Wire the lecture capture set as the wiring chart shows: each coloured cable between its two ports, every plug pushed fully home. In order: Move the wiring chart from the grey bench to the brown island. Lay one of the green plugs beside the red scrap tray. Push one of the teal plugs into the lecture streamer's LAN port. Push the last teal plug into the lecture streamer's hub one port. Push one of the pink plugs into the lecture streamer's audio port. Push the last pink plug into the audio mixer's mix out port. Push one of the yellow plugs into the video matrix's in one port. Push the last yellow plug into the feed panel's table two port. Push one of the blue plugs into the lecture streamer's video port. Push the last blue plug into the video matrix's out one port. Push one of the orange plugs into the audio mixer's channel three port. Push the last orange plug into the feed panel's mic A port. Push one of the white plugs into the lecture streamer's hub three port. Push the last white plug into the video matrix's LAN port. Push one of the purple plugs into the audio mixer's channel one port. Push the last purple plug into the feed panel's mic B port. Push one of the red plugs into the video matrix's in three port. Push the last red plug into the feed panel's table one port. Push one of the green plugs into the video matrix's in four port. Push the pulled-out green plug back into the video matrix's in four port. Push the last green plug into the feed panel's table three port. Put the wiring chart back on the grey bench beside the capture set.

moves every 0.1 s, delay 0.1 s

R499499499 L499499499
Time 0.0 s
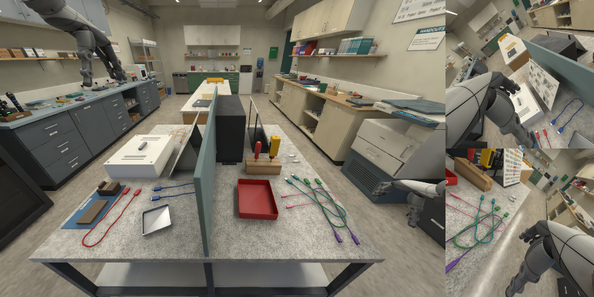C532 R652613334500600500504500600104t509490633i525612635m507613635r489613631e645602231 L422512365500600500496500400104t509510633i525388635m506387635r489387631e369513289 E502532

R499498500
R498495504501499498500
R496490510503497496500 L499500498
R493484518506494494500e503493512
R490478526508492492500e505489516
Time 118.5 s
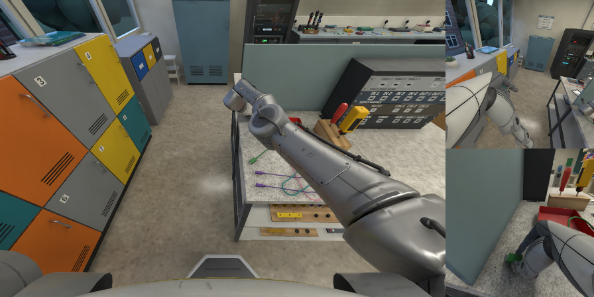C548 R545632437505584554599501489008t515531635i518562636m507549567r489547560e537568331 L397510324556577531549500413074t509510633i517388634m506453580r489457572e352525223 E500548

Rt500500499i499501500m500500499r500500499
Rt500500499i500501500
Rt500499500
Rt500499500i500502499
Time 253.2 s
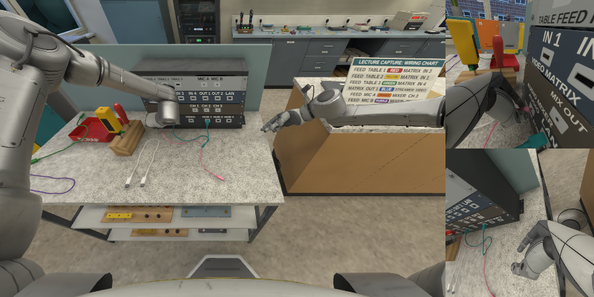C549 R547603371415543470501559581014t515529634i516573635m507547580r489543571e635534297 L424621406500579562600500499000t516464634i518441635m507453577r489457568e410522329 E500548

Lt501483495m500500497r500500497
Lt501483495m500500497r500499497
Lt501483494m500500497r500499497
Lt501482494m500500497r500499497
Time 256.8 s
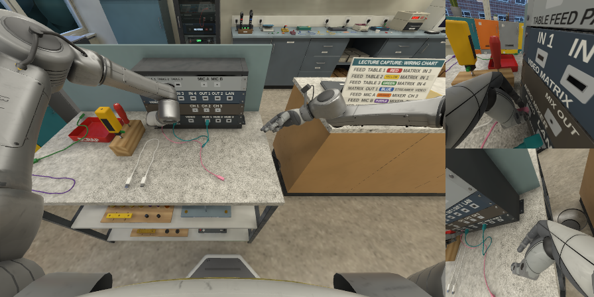C549 R547603371415543470501559581014t515529634i516573635m507547580r489543571e635535297 L424620408500579562600500499004t516466634i518440636m507451568r489453560e412522329 E500548

L505473471500509500500t500503500i500497500
L511471463500521500500t499506500i499490500m500501505r500502504e468473476
L517476461499531500500t499504500m500501504r500503507e459477470
L522482461499535500500t500501500m500501508r500503507
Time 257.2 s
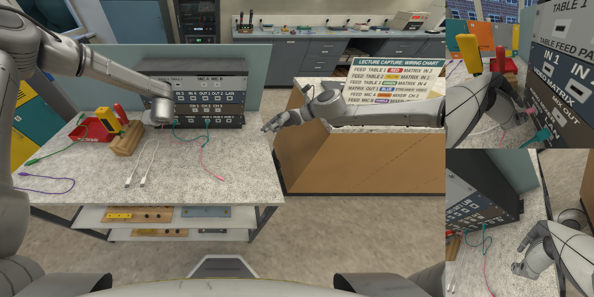C549 R547603371415543470501559581014t515529634i516573635m507547580r489543571e635534297 L428610396513579560598501479010t515470634i517434635m507452570r489455563e399510320 E500548

L526488462499536500500i499496500r500501506
L530494462499536500500t500500501m499499504r500500504
L533497463499537500500m499500502r500500503e468502476
L534499464499537500500t500501500i500499500m500500502e466512477
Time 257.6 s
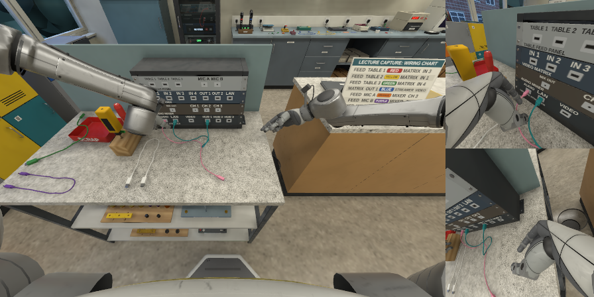C549 R547603371415543470501559581014t515529634i516573635m507547580r489543571e635535297 L439606382536580548579501439013t515470634i516429635m507453576r489456570e391505312 E500548

L534501466499536500500m500500502e466519479
L534503467499536500500m500500502e474517484
L535504468499537500500m500500502e482516489
L537506468499537500500e489515496
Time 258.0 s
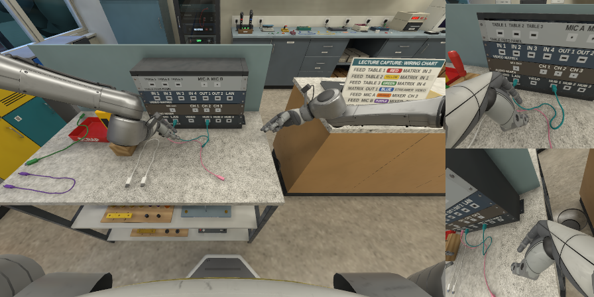C549 R547603371415543470501559581014t515529634i516573635m507547580r489543571e635535297 L456607366555581519532500405015t515471634i516427635m507453579r489457571e377512303 E500548

L537509469500537499500e498513504
L538511470500537499500e510506514
L537513472500536500500e524499524
L535516476500533500500
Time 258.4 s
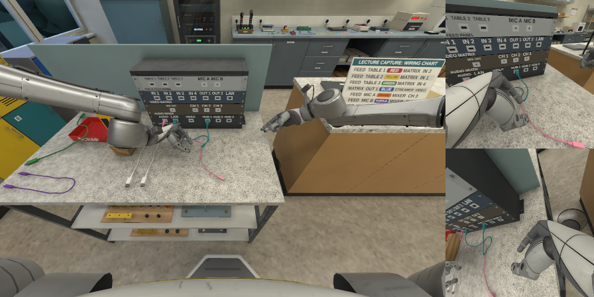C549 R547603371415543470501559581014t515529634i516573635m507547580r489543571e635534297 L470611353557582493487500401015t515471634i516427635m507453580r489457571e377515304 E500548

L530519480500528499500
L523520484499517499500
L515516489
L507509494500501500500
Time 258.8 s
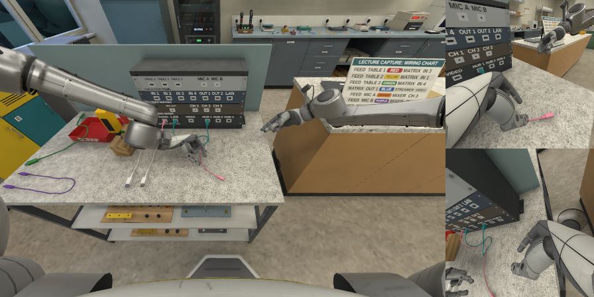C549 R547603371415543470501559581014t515529634i516573635m507547580r489543571e635534297 L482619343550582471451500413015t515471634i516427635m507453580r489457571e389517316 E500548

hold
hold
hold
L510503492
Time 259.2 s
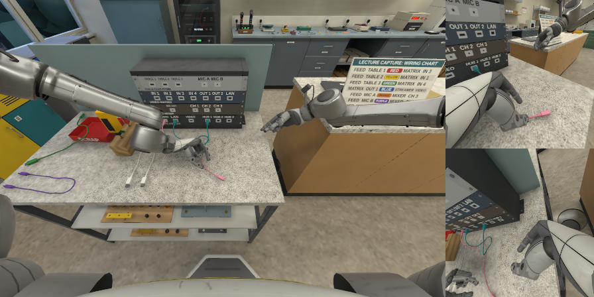C549 R547603371415543470501559581014t515529634i516573635m507547580r489543571e635534297 L484621342550582471450500413015t515471634i516427635m507453580r489457571e389518316 E500548

L521507486500501500500
L526511482
L525512483501501499500e502536510
L520514485501501499500e500535508
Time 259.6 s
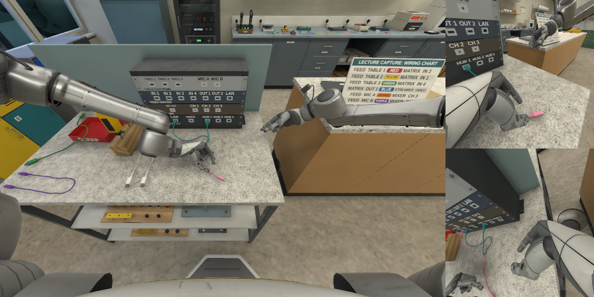C549 R547603371415543470501559581014t515529634i516573635m507547580r489543571e635535297 L492624337549582471449500414015t515471634i516427635m507453580r489457571e390529320 E500548

L515515489e502531507
L510515492e504525506
L507514494e502522504
L504512496500500500500e500519502
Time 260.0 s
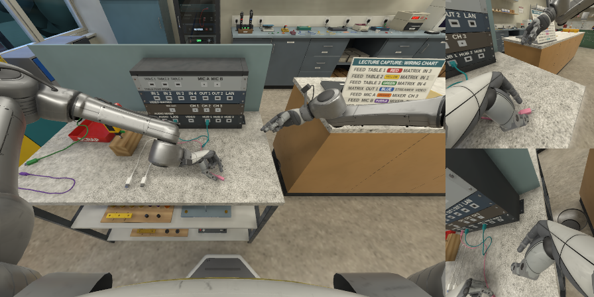C549 R547603371415543470501559581014t515529634i516573635m507547580r489543571e635534297 L498631333549582471449500414015t515471634i516427635m507453580r489457571e391539322 E500548

L501510498e500516501
Le499509500
L499503498
Lt500498500i500502500
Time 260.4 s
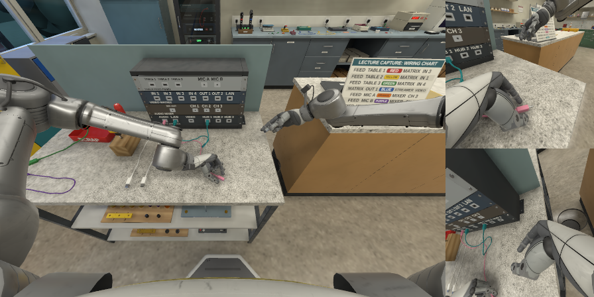C548 R547604371415543470501559581014t515529634i516573635m507547580r489543571e635535297 L498634333549582470449500414014t515470634i516427635m507453580r489457571e390544322 E500548

Lt501497501i500504501
hold
Li500505500
Lt501495500i501507499
